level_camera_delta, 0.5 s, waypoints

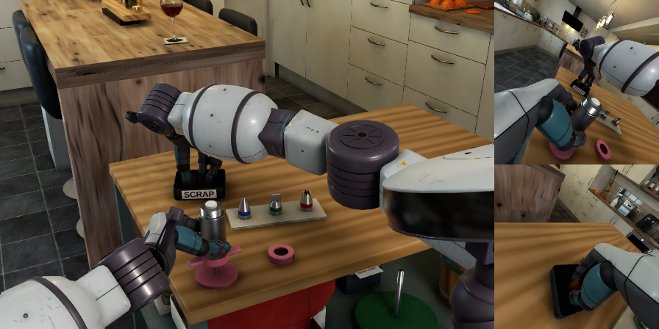R -133 621 1187, 0 100 -1, 59 1 81, 17, tips 21 37 153, 30 78 155, 6 72 155. L -81 563 852, 70 47 54, 61 0 -79, 39, tips 21 -26 153, 30 -85 155, 6 -86 154. Camera 647, -1 44 90, 100 3 0

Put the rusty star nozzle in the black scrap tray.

R500501500500500500504t500497500i500502500m500502500 L500500500500500500485t503468491i499521494m500511497
